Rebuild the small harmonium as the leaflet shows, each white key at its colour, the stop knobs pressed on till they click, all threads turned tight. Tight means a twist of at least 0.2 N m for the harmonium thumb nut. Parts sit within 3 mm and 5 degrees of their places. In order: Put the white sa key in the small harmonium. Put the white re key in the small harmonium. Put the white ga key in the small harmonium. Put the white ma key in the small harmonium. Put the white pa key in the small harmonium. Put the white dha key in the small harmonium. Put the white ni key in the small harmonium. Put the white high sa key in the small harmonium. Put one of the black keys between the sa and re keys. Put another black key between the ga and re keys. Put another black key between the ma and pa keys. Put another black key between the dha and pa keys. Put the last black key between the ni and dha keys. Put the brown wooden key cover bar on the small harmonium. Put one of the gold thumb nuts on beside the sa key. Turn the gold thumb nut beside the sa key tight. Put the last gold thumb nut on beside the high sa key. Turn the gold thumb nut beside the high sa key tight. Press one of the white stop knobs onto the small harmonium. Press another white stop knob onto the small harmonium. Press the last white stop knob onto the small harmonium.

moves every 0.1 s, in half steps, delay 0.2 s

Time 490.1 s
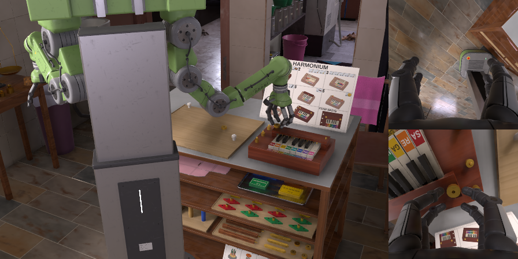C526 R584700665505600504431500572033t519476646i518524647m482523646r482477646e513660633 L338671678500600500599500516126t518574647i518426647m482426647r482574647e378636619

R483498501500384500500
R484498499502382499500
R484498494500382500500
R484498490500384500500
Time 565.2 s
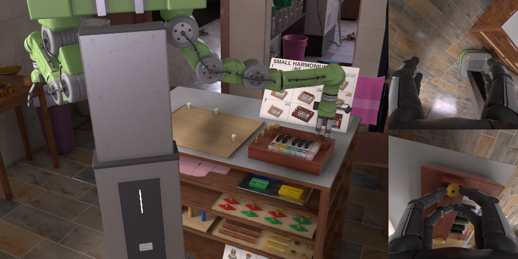C526 R621701637493600503462500407020t518482646i518518646m482506642r482493642e549631627 L338671678500600500599500516126t518574647i518426647m482426647r482574647e378637619

R510496506500614500500t500506498i500491497m500504501r500496501
R512498503500610500500i500493498m500504501r500496501
R510498502502590499500t500506498m500503501r500496501
R506496499499566498500r500498501
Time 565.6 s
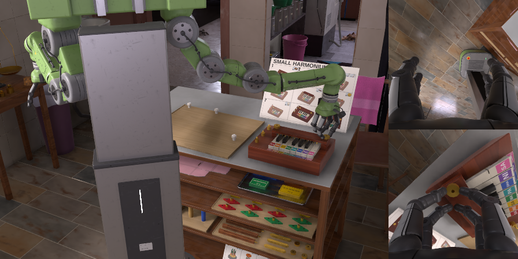C526 R624701639497600506406499466021t518481647i518519646m482509643r482490643e549634627 L338671678500600500599500516126t518574647i518426647m482426647r482574647e378637619

R502498499499536498500t500507498i500490497m500499500r500501500
R499498498500512500500t500508497m500498499r500503499
hold
Rm500499500r500501500
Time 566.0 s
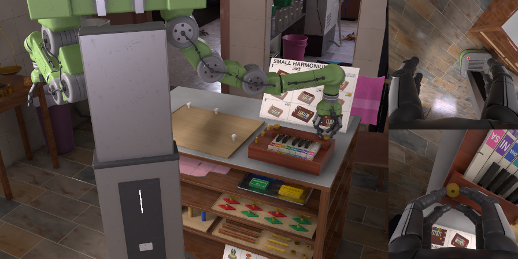C526 R626701639501600507400500506021t518481647i518519646m482511644r482488644e549636627 L338671678500600500599500516126t518574647i518426647m482426647r482574647e378637619

R499498498500504500500t500510497i500487496m500497499r500503499
R501498497500524500500t500519492i500475489m500485493r500514493
R503498496500548500500t500527486i500463479m500474484r500526484
R508498494500578500500t501529485i500462478m500475485r500524485
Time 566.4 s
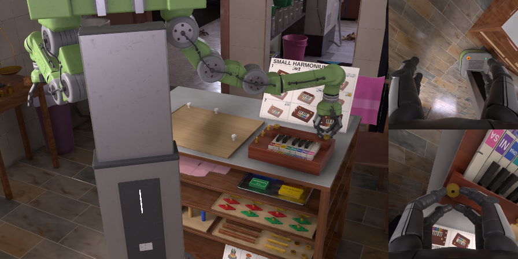C526 R626701639500600507400500509021t518482647i518519646m482508643r482491643e549636627 L338671678500600500599500516126t518574647i518426647m482426647r482574647e378637619

R512496492500602500500t501530484i500462478r500524485
R510496489500614500500t501529485
R507496486499616498500t500529485
R503496483499616498500
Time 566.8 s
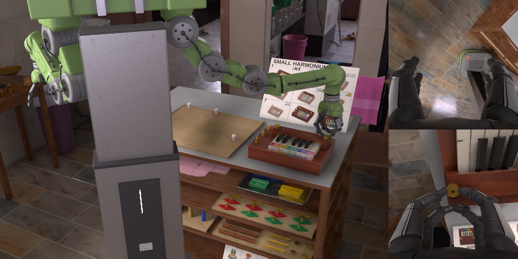C526 R628701638504600505424500565018t519483646i518517646m482504641r482495641e549637627 L338671678500600500599500516126t518574647i518426647m482426647r482574647e378637619

R500496482500616500500
R499496483500616500500
R494496483500614500500
R490496485500614500500
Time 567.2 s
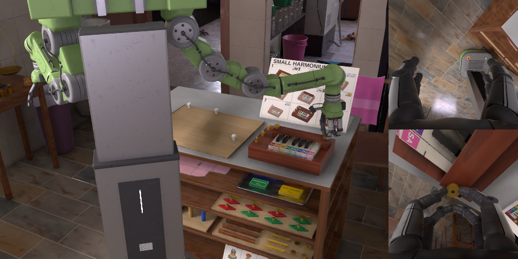C526 R630701635507600500500500600018t518483646i518517646m482504641r482495641e548638627 L338671678500600500599500516126t518574647i518426647m482426647r482574647e378637619

R489496485500612500500
R489496490500592500500
R490496494500566500500
R494496496500536500500
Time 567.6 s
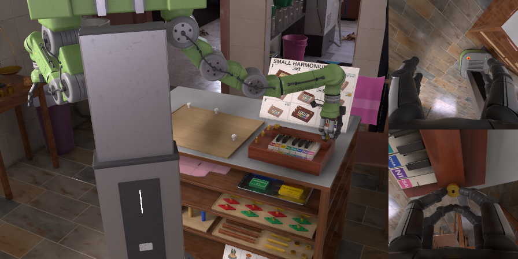C526 R629701632505600495566500575019t518483646i518518646m482504641r482495641e548639627 L338671678500600500599500516126t518574647i518426647m482426647r482574647e378637619

R496496497500514500500
hold
hold
hold
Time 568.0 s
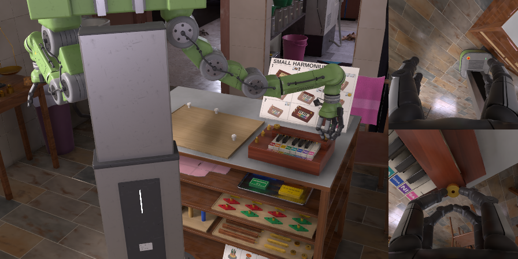C526 R628701631504600493586500552019t517483646i518518646m482504641r482495641e548639627 L338671678500600500599500516126t518574647i518426647m482426647r482574647e378637619

Ri499461478
R497494499i499461478
Ri498461477
Ri498461477
Ri498461477
Ri498461477
R496494497502504499500i498461477
R496494497502510499500i498461477
R496494497500516500500i498461477
R496494497501518502500i498461477
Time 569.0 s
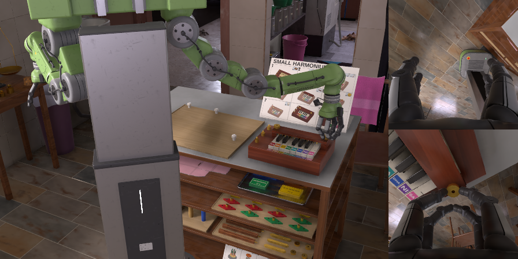C526 R628701631504600494586500551019t517483646i518518646m482504641r482495641e548640627 L338671678500600500599500516126t518574647i518426647m482426647r482574647e378637619

R496494497501518502500i498461477
R496494497500512500500i497461477
Ri497461477
Ri497461477
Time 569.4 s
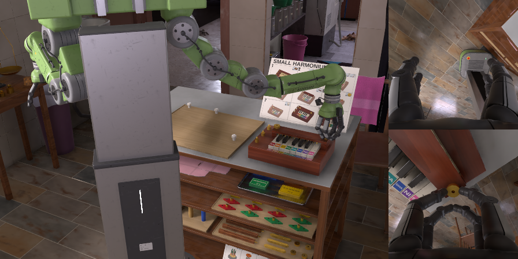C526 R627701631502600493591501541019t517483646i518518646m482504641r482495641e549639627 L338671678500600500599500516126t518574647i518426647m482426647r482574647e378637619

Ri497461477
Ri497461477
Ri497461477
Ri497461477
Rt502529485i496461477
Ri496461477
R496492497i496461477
Ri496461477
Ri496461477
Rt501515494i498478491m500487494r500513494
Rt500501500i500499500m500499500r500501500
Rt500499500i500501500m500501500r500499500
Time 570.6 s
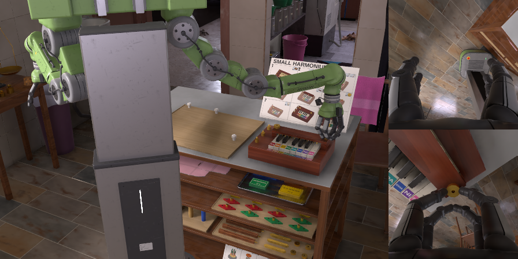C526 R627701631503600493591500541019t517483646i518518646m482505641r482495641e548640627 L338671678500600500599500516126t518574647i518426647m482426647r482574647e378637619

Rt500499500i500501500m500501500r500499500
Rt500499499i500501499m500501499r500499499
Rt500498499i500501499m500502499r500498499
Rt501493500i500506499m500513502r500488502
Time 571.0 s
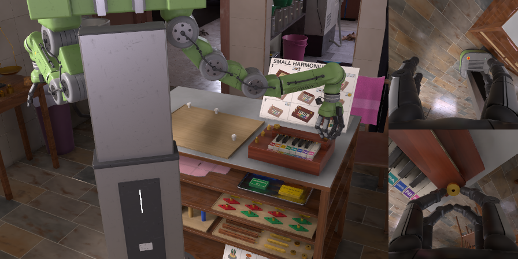C526 R627700631503600493592500540024t517481647i518521647m482507642r482492642e548639627 L338671678500600500599500516126t518574647i518426647m482426647r482574647e378637619

Ri500507500m500515504r500486504
Rt501496500i500505500m500515504r500486504
Ri500501500
Rm500505501r500495501
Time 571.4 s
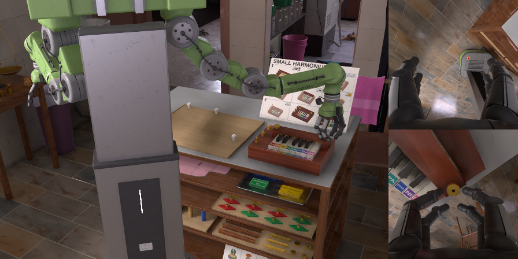C526 R627700631503600493592500540036t518475647i518527646m482518644r482482645e549639627 L338671678500600500599500516126t518574647i518426647m482426647r482574647e378637619

Rm500503501r500497501
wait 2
R499494498
R499486498
R497482499
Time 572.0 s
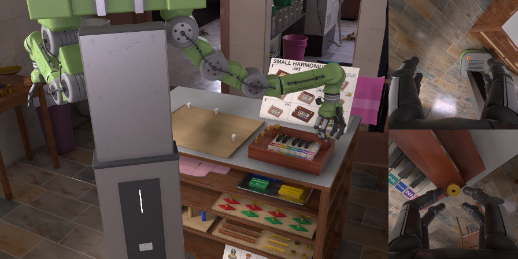C526 R627700631503600493592500540036t518474646i518527646m482525646r482475647e549639627 L338671678500600500599500516126t518574647i518426647m482426647r482574647e378637619

R497480499
R497484499
R499490498
hold
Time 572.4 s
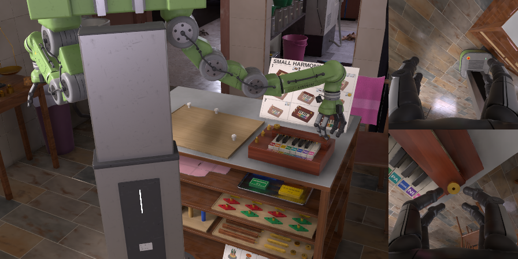C526 R627698631503600493592500540036t518474646i518527646m482525646r482475647e549639627 L338671678500600500599500516126t518574647i518426647m482426647r482574647e378637619

hold
hold
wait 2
R497502499
hold
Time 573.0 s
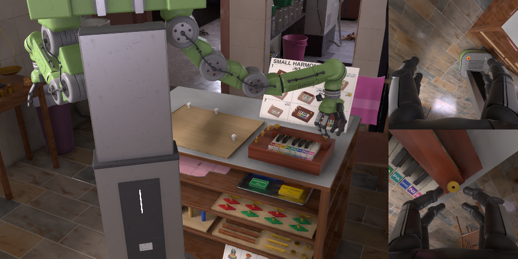C526 R627696631503600493592500540036t518474646i518527646m482525646r482475647e549638627 L338671678500600500599500516126t518574647i518426647m482426647r482574647e378637619

hold
hold
R499494498t500497500i500502500m500504500r500496500
R497492499
R489488505502494499500m500503500r500497500
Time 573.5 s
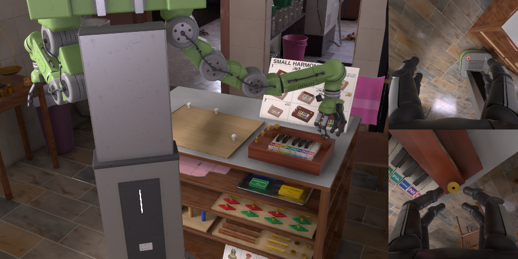C526 R627697631503600493592500540036t518474646i518527646m482525646r482475647e549639627 L338671678500600500599500516126t518574647i518426647m482426647r482574647e378637619

R475488512502486499500
R450486526500472500500
R424486540501460502500
R406486554502448504500
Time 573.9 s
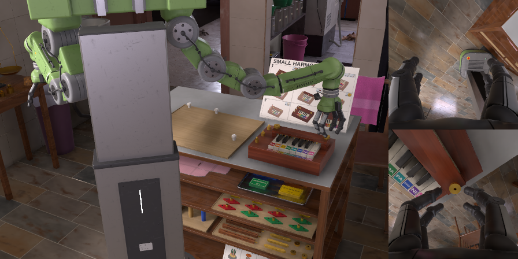C526 R625695632503600494590499544041t518471646i518529646m482529647r482471647e546641627 L338671678500600500599500516126t518574647i518426647m482426647r482574647e378637619

R397486558502442504500
R395488559502440504500
R395492559500440504500
R395496559500440504500
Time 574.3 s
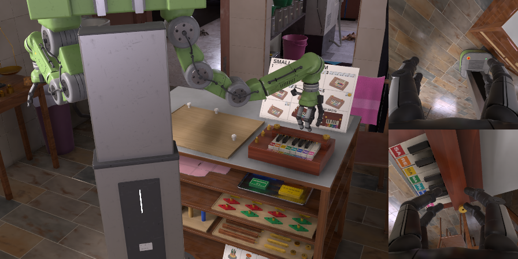C526 R607692643505600496569499573041t518471646i518529646m482529647r482471647e531649630 L338671678500600500599500516126t518574647i518426647m482426647r482574647e378637619

R395498559501440506500
R393502560501440506500
R393508560500440504500
R395516559500440504500
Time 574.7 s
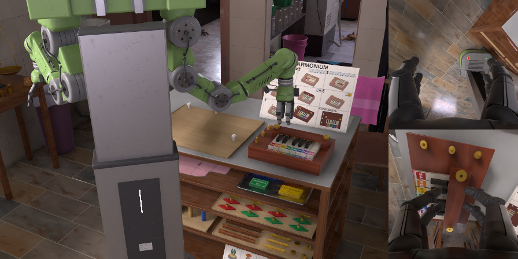C526 R585691656504600499531500595041t518471646i518529646m482529647r482471647e514653631 L338671678500600500599500516126t518574647i518426647m482426647r482574647e378637619

R395524559500440504500
R397536558501440506500
R400546556501442506500
R414554547500450504500
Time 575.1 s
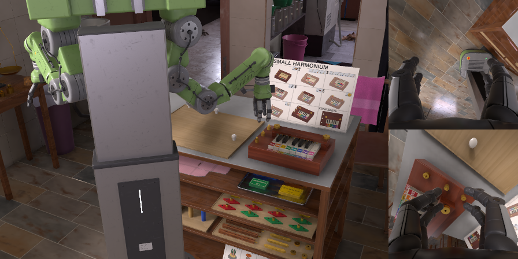C526 R562693669503600500488501599041t518471646i518529646m482529647r482471647e499656630 L338672678500600500599500516126t518574647i518426647m482426647r482574647e378637619

R430558540501460502500
R453556527501474502500
R475548512501486502500
R490536502
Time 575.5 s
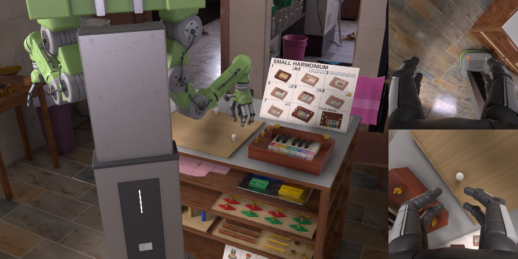C526 R544704680501600499452501588041t518471646i518529646m482529647r482471647e491660627 L338672678500600500599500516126t518574647i518426647m482426647r482574647e378637619

R497522499
R499510498
hold
hold
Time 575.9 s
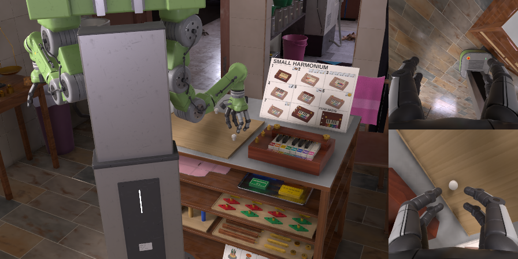C526 R541713682500600499447501585041t518471646i518529646m482529647r482471647e490663626 L338672678500600500599500516126t518574647i518426647m482426647r482574647e378637619

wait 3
R501500497
hold
R502500499
hold
hold
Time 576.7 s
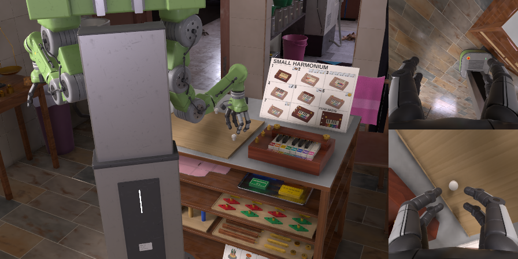C526 R541713682500600500447500585041t518471646i518529646m482529647r482471647e490663626 L338672678500600500599500516126t518574647i518426647m482426647r482574647e378637619

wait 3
R499510498t500504500i500495500m500495500r500505500
R499524498
R499534498500498500500t500504500m500495500r500505500
R499536498t500504500i500495500m500495500r500505500
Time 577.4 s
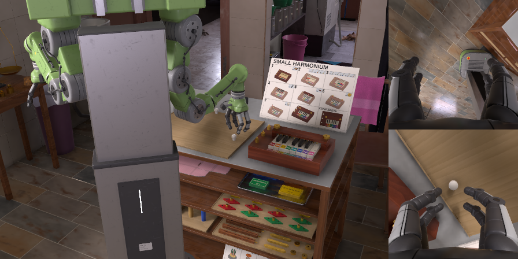C526 R541714682500600500447500585040t518472646i518528646m482528647r482472647e490663626 L338672678500600500599500516126t518574647i518426647m482426647r482574647e378637619

R499526498t500504500i500496500m500495500r500505500
R501512497t500504500i500496500m500495500r500505500
R501504497t500504500i500496500m500495500r500505500
Rt500504500i500496500m500495500r500505500
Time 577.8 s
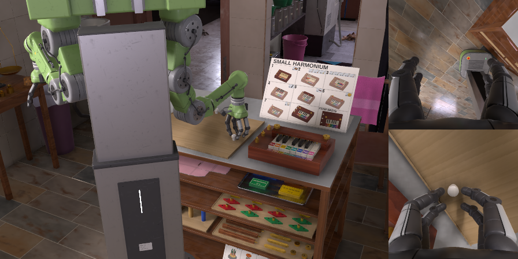C526 R541721682500600499446500584028t518478646i518522646m482522647r482478647e489664625 L338672678500600500599500516126t518574647i518426647m482426647r482574647e378637619

Rt500504500i500496500m500495500r500505500
Rt500504500i500496500m500495500r500505500
Rt500499500i500501500m500495500r500505500
Rm500495500r500505500
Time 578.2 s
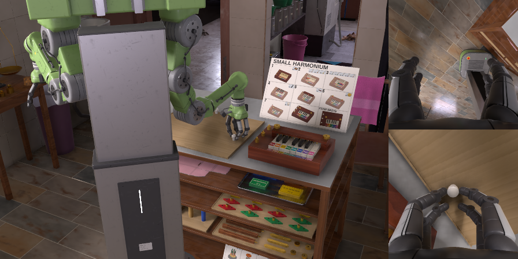C526 R541722682500600500446500584020t518482646i518518647m482516647r482484647e489665625 L338672678500600500599500516126t518574647i518426647m482426647r482574647e378637619

Rm500495500r500505500
Rm500495500r500505500
Rm500495500r500505500
Rm500495500r500505500
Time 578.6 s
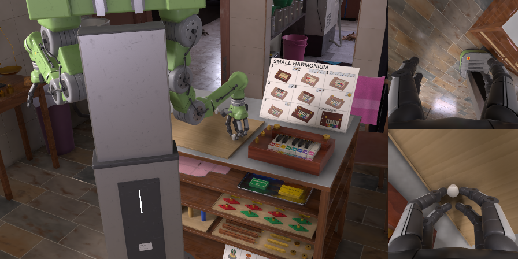C526 R541722682500600500446500584022t518481646i518519647m482511647r482489647e489665625 L338672678500600500599500516126t518574647i518426647m482426647r482574647e378637619

Rt500504499i500494498m500495497r500505497
Rt500502500i500498500m500497499r500503499
Rt500504500i500496500
Rt500502499i500496499m500494498r500506498
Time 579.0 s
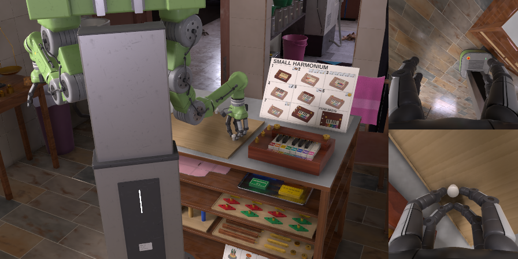C526 R541722682500600500446500584021t518482646i518518646m482507647r482493647e489665625 L338672678500600500599500516126t518574647i518426647m482426647r482574647e378637619

Rt500507497i500489495m500487494r500513494
Rt500510496i500483493m500482491r500518491
Rt500510496i500485494
Rt500510496
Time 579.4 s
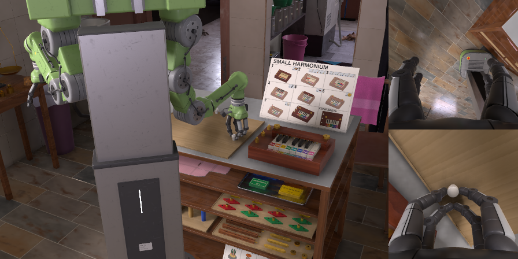C526 R541722682500600500446500584018t518483646i518517646m482506646r482494647e489665625 L338672678500600500599500516126t518574647i518426647m482426647r482574647e378637619

hold
hold
R499480498
R501458497
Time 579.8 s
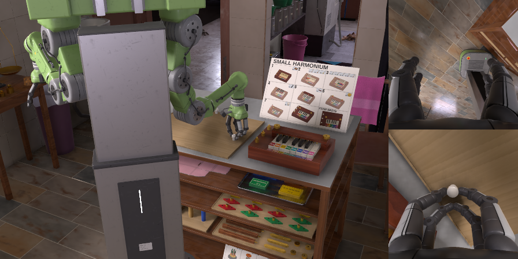C526 R541722682500600500446500584016t518483646i518516646m482505646r482495646e489665625 L338672678500600500599500516126t518574647i518426647m482426647r482574647e378637619

R506442488500494500500
R513438476500484500500
R529436453501468502500
R544438430500452500500
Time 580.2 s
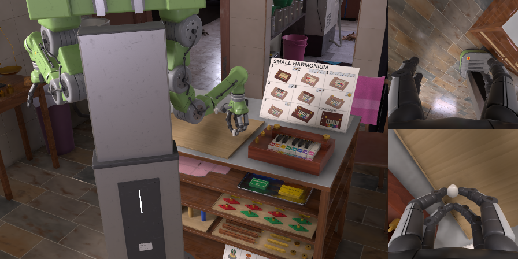C526 R541714681500600500445500584016t518483646i518516646m482505646r482495646e489663625 L338672678500600500599500516126t518574647i518426647m482426647r482574647e378637619

R555446414500440500500
R556460409498436501500
R551476416498442501500
R543490431497452499500
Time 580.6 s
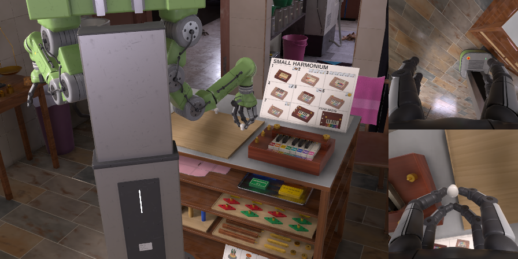C526 R549702668500600501422499562016t518483646i518516646m482505646r482495646e489658624 L338672678500600500599500516126t518574647i518426647m482426647r482574647e378637619

R530500455497468499500
R517504474497484499500
R507502488497494499500
hold
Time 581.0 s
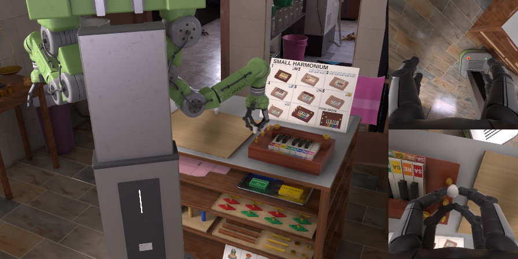C526 R558699654499600501405499532016t518483646i518516646m482505646r482495646e491655623 L338671678500600500599500516126t518574647i518426647m482426647r482574647e378637619

hold
hold
hold
hold
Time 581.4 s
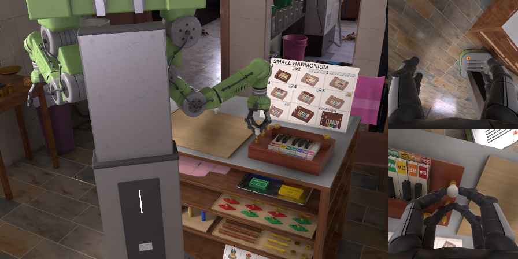C526 R559699653500600500404500529016t518483646i518516646m482505646r482495646e491654623 L338671678500600500599500516126t518574647i518426647m482426647r482574647e378637619

hold
R500506500
R502514499
R502516499502498499500
R502514499
R499512498
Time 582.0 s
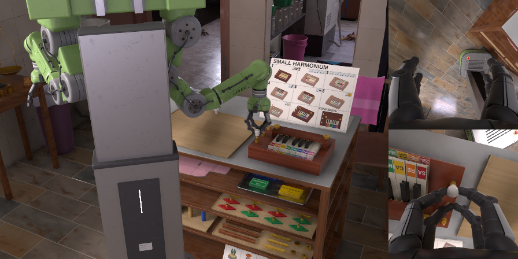C526 R559701653500600500404500529016t518483646i518516646m482505646r482495646e491655623 L338672678500600500599500516126t518574647i518426647m482426647r482574647e378637619

R499510498
hold
hold
hold
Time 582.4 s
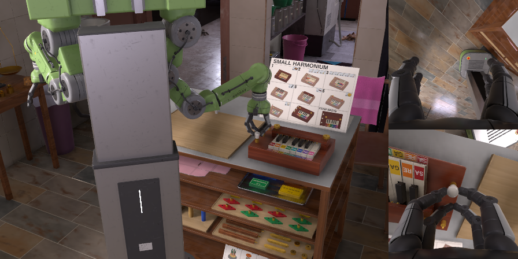C526 R559704653500600500404500528016t518483646i518516646m482505646r482495646e490656623 L338672678500600500599500516126t518574647i518426647m482426647r482574647e378637619

R499504498t500518492i500476489m500474484r500526484
R499510498t500526487i500466481m500464475r500536474
R500514500t500526486i500465480m500463474r500537473
R500516500i500464480
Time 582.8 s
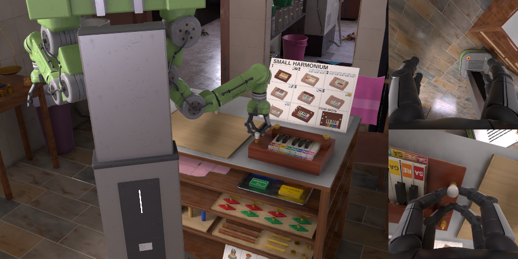C526 R559704653500600500404500528016t518484646i518516645m482505646r482495646e490657623 L338672678500600500599500516126t518574647i518426647m482426647r482574647e378637619

R499520498t500524487m500464474
R499524498
hold
hold
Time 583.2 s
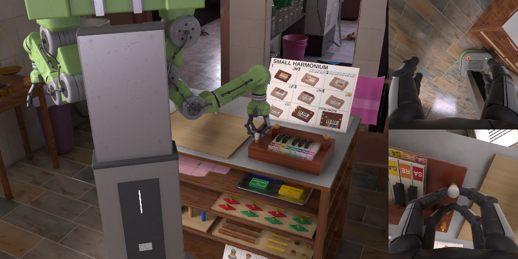C526 R559705653501600500404501528015t518486645i518516645m482504646r482495646e490657623 L337672678500600500599500516126t518574647i518426647m482426647r482574647e378637619

R500514500
R500504500
R500498500
R500494500
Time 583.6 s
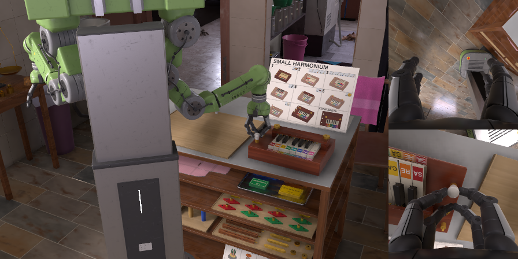C526 R559705653500600500404501529015t518485645i518516645m482504646r482495646e490657623 L337672678500600500599500516126t518574647i518426647m482426647r482574647e378637619

R500494500
R500494500
hold
hold
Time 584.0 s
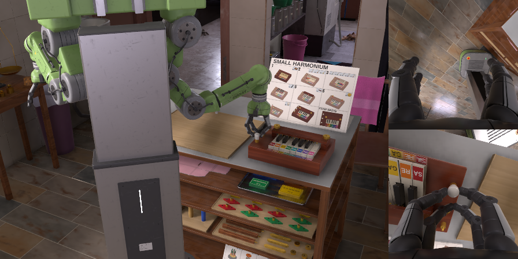C526 R559705653500600500404500529015t518485645i518516646m482504646r482495646e490657623 L338671678500600500599500516126t518574647i518426647m482426647r482574647e378637619

R500496500t500513495i500480492m500480489r500521489
R500498500t500501500i500499500m500499500r500501500
Rt500499500i500501500m500501500r500499500
R500500500t500499500i500501500m500501500r500499500
Rt500499499i500501499m500501499r500499499
Rt500498499i500502499m500502499r500498499
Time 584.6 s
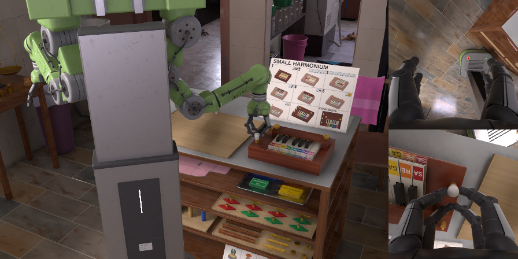C526 R559705653500600500404500529018t518484646i518517646m482506647r482494647e490657623 L338671678500600500599500516126t518574647i518426647m482426647r482574647e378637619

R501496497t500490500i500509500m500512500r500488500
R501488497t500488501i500510500m500518500r500482500
R499482498t500491502i500507501
R499478498t500498501i500502500m500510500
R499484498t500502500
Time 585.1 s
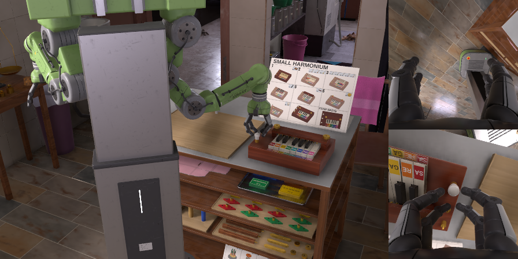C526 R560704653500600500404500528030t518477645i518523646m482512646r482487646e490657623 L338671678500600500599500516126t518574647i518426647m482426647r482574647e378637619

Rt500503500i500499500
hold
hold
R501490497t500497500i500502500m500504500r500497500
